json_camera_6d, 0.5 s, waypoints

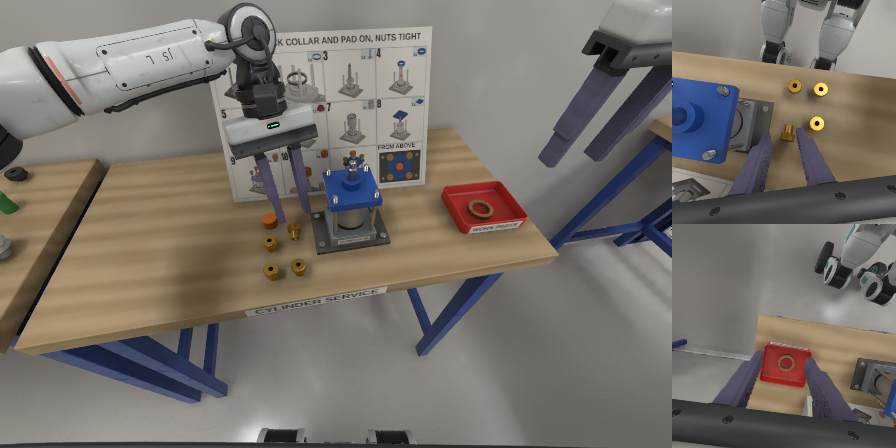R 326 -98 373, 0 64 77, -98 14 -12, 62. L -77 -25 490, 15 83 54, -89 35 -29, 37. Base. Head 0 50. Camera 423, 0 -64 -77
{"right": {"position": [0.326, -0.098, 0.373], "rotation": [0.183, 0.757, -0.627, -0.983, 0.142, -0.116], "gripper": 0.062}, "left": {"position": [-0.077, -0.025, 0.490], "rotation": [0.434, 0.439, -0.787, -0.889, 0.350, -0.295], "gripper": 0.037}, "base": [0.000, 0.000, 0.000], "head": [0.009, 0.878]}

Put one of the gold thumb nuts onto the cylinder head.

{"right": {"position": [0.326, -0.098, 0.373], "rotation": [0.183, 0.757, -0.627, -0.983, 0.142, -0.116], "gripper": 0.062}, "left": {"position": [-0.080, -0.013, 0.505], "rotation": [0.148, 0.356, -0.923, -0.986, 0.127, -0.109], "gripper": 0.037}, "base": [0.000, 0.000, 0.000], "head": [0.008, 0.878]}
